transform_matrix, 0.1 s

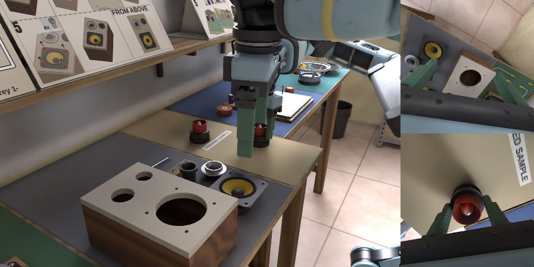R 501 -151 821, 0 0 -100, 87 -49 0, 60. L 447 300 1035, 0 0 -100, 0 100 0, 110. Base. Camera 372 756 1250, 30 -85 -43, -95 -32 -2
right matrix: 0.492 0.871 0.001 0.501 0.871 -0.492 -0.002 -0.151 -0.001 0.002 -1.000 0.821; gripper: 0.060
left matrix: -1.000 -0.001 0.002 0.447 -0.001 1.000 0.001 0.300 -0.002 0.001 -1.000 1.035; gripper: 0.110
base: 0.000 0.000 0.000

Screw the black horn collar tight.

right matrix: 0.843 0.538 0.000 0.502 0.538 -0.843 -0.002 -0.151 -0.001 0.002 -1.000 0.820; gripper: 0.050
left matrix: -1.000 -0.001 0.001 0.447 -0.001 1.000 0.000 0.300 -0.001 0.000 -1.000 1.034
